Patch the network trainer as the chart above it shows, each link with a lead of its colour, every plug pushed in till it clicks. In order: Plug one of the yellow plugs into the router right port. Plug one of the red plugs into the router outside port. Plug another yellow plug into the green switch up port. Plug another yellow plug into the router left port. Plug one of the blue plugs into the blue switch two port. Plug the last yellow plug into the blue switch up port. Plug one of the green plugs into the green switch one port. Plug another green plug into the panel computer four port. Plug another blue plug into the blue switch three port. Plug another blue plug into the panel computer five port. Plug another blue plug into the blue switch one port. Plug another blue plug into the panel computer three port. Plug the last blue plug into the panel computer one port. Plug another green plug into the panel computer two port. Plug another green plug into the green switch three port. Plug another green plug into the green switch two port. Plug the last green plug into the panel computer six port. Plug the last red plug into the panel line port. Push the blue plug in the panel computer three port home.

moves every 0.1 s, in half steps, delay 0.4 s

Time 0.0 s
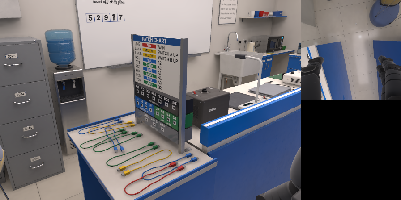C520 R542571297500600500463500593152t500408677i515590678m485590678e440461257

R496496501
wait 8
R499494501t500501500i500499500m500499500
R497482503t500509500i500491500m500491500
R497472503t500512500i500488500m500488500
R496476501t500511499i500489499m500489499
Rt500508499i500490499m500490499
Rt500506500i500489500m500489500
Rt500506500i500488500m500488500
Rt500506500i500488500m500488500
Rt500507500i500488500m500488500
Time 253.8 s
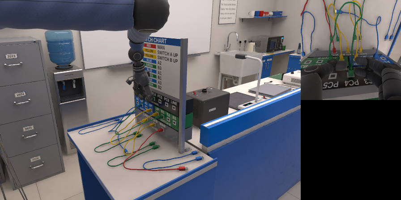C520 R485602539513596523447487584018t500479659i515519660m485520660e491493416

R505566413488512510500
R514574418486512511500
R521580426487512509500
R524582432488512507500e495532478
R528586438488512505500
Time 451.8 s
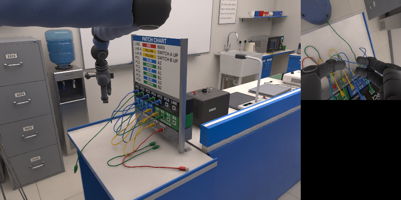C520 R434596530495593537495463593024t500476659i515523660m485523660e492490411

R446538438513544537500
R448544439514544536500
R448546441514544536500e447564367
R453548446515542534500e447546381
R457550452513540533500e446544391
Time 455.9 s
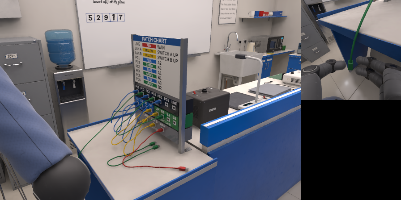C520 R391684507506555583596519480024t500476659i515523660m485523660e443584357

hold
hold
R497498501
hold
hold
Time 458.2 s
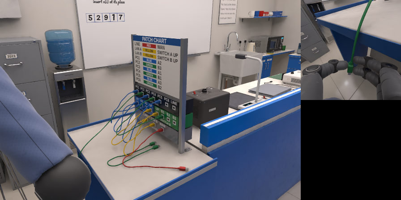C520 R392686509506555583596519480009t500482659i515514660m485515660e442585359

Rt500512494i500493495m500491496
Rt500510495i500493496
Rt500508496i500494497m500493497
Rt500508496
hold
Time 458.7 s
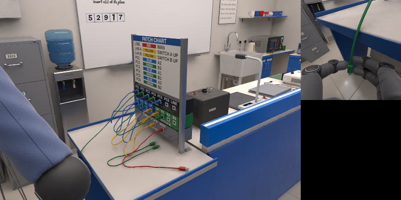C520 R392686509506555583596519480007t500482658i515510660m485515660e442585359

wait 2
R493492496t500512493i500491495m500490495
R486486491t500513493i500490495m500489495
R478474485
R474462481t500513493
R477446473e508478470
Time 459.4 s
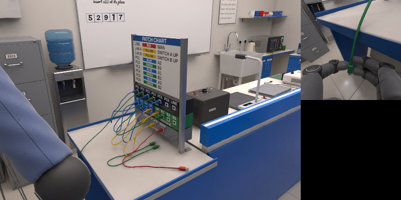C520 R392686509506555583596519480006t500483658i515510660m485514659e442585359

R483432467e514468462
R493418463503498495500t500514492i500489494m500488494e517458452
R505410462503494488500t500516491i500487493m500486493e517450446
R518408464507492481500t500517489i500486492m500485492e518446444
R526412466510488476500t500518489i500485492m500484492e516444445
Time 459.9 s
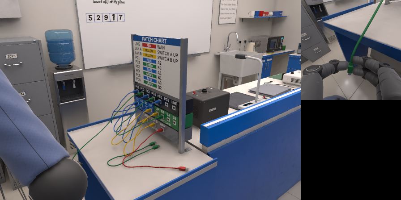C520 R387678504507555583596519480005t500484658i515510660m485514660e442583354

R534416467510486469500e516440445
R542422469512486466500e516436448
R549426473513484464500
R553432474514482462500
R558438477514482462500
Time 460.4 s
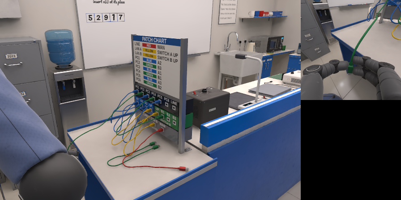C520 R390655494508551586599507486005t500484658i515509659m485514659e446571341

R562442479515484460500
R565446481515482460500
R566452483513482460500
R571454486513482460500e514434471
R571458488515482460500t500517490i500486492m500485492
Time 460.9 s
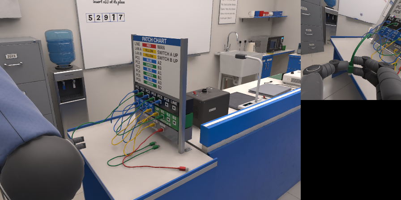C520 R403636487510539592597476500005t500484658i515509660m485514660e450554328

R575462492515482461500t500514492i500489494m500488494
R575468492513482460500t500513493m500488495
R580470497514482458500
R580474499513482460500i500490494
R581480502512482461500e513474504
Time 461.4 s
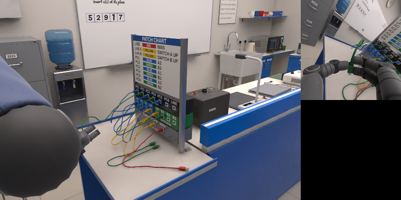C520 R422623483506524597580441510005t500484658i515509660m485514660e453537320

R585482504512484461500e516482512
R587486509512484461500e518490518
R588490512512484461500e520496523
R590494515511484463500t500514492i500489494m500488494
R591498518510484467500
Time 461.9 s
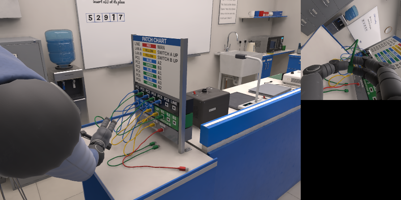C520 R444616482496512599551415512005t500484658i515509660m485514660e456528318

R591502522510486469500
R591508527510488469500
R591512533508490475500e530524561
R591514538504494482500e529528568
R588518543503498490500t500516491i500487493m500486493e525534568
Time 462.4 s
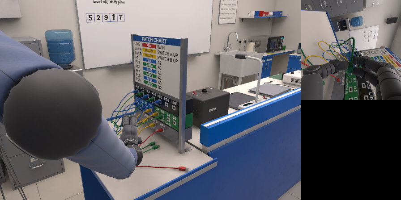C520 R468614485483504598518402507005t500484658i515509660m485514660e462527325

R580522546500500496500t500518489i500486492m500485492
R568522547t500519488i500485491m500484491
R557520543
R541516535
R524510527
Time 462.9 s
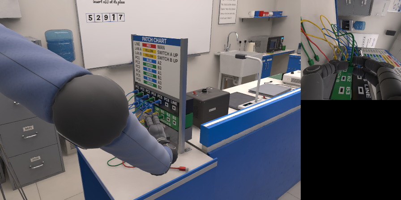C520 R493618494475502597498400501005t500484658i515509660m485514660e469534341

R514504518t500517490i500486492m500485492
R505500509t500514492i500489494m500488494
R503498504t500513492
R499498502
hold
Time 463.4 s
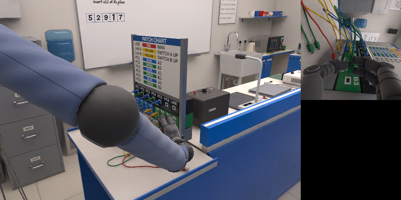C520 R508624504474502597497400501005t500484658i515509660m485514660e472542355

hold
hold
hold
hold
R496494500
hold
